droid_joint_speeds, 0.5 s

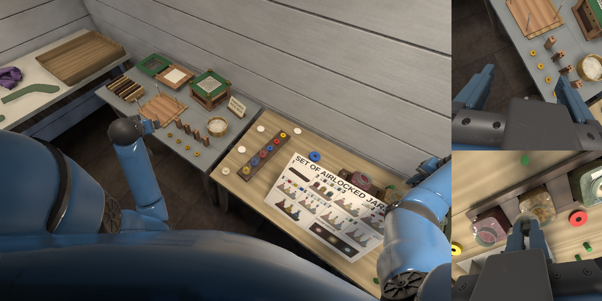R joints 44 44 58 0 -101 -6, 515 -631 210, 1 -1 -100, -61 -79 0, 13. L joints 30 -1 138 0 -95 0, 449 426 317, 58 33 -74, 50 -87 0, 94. Torso joints 828. Base. Camera 98 14 887, 49 12 -86, 24 -97 0

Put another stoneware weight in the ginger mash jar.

[0.07, -0.04, -0.07, -0.01, 0.08, 0.07, 0.91, -0.02, 0.00, 0.00, -0.02, 0.00, 0.01, 0.00, 0.000, 0.000, 0.000, 0.000]
